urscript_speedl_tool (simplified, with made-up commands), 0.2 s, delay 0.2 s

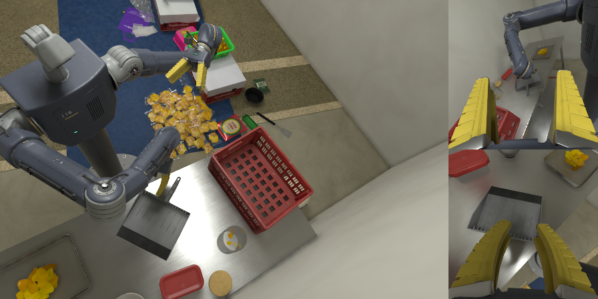R -97 1140 322, -20 74 -65, -95 1 31, 47. L -1 871 655, -38 23 -90, -84 32 44, 110. Camera 1296, 16 90 41, 98 -18 0

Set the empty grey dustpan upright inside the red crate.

right: speedl(in_tool([0.112, 0.137, 0.030, 0.16, 0.01, -0.14]), a=5)
right: rq_move(149)
left: speedl(in_tool([-0.140, -0.043, 0.193, -0.18, -0.13, -0.17]), a=5)
left: rq_move(0)
